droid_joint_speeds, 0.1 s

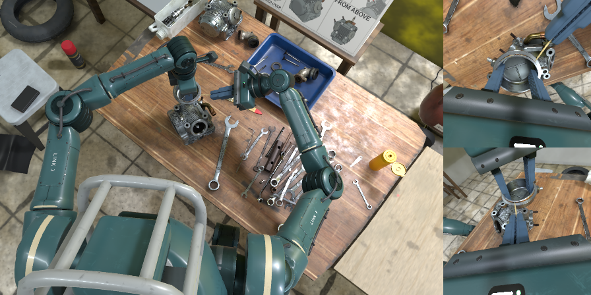R joints 60 30 -52 72 114 -74 111, 547 -55 166, -7 88 -48, 100 9 1, 1. L joints 92 9 -91 64 92 -91 164, 551 31 160, 0 1 -100, -94 -35 -1, 47. Torso joints 254. Base. Camera 76 -118 1098, 31 2 -95, 12 -99 2

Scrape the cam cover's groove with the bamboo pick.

[0.00, 0.00, 0.00, 0.00, 0.00, 0.00, 0.00, 1.00, -0.06, 0.09, 0.10, 0.17, -0.10, 0.01, -1.92, 0.55, 0.000, 0.000, 0.000, 0.00]
